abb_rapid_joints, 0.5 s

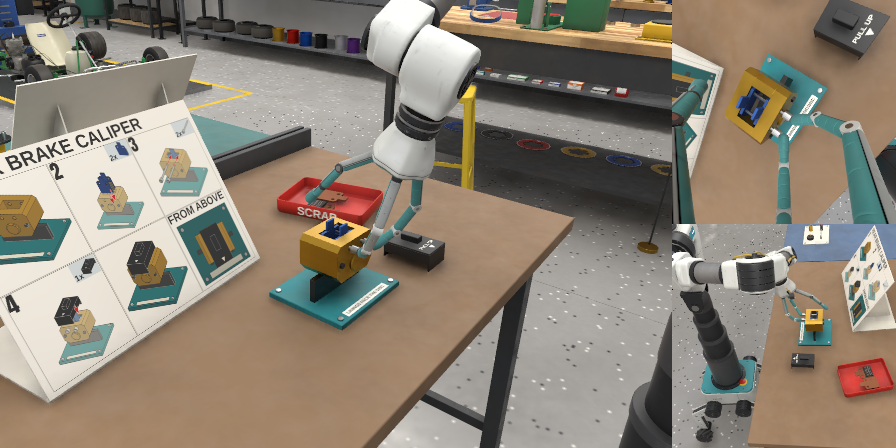R joints 108 30 -122 121 -111 64 100, 456 -79 107, 34 -2 -94, -94 7 -34, 87, tips 0 -114 192, 16 9 200, -15 9 200. Torso joints 392. Base. Camera 74 613 527, 48 -76 -44, -84 -54 2
MoveAbsJ [108.3,30.5,-122.5,120.7,-110.8,64.3,99.9], vmax, fine, tool0;
g_MoveTo 86.8;
Set_thumb [0.0,-113.8,192.0];
Set_index [15.6,9.1,199.7];
Set_middle [-15.2,8.6,199.8];
Set_torso [392.4];
Set_base [0.0,0.0,0.0];

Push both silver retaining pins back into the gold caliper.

MoveAbsJ [108.1,30.8,-122.4,118.7,-110.1,63.6,97.5], vmax, fine, tool0;
g_MoveTo 86.4;
Set_thumb [0.0,-113.4,192.8];
Set_index [15.7,9.0,199.6];
Set_middle [-15.2,8.6,198.9];
Set_base [0.0,0.1,0.0];
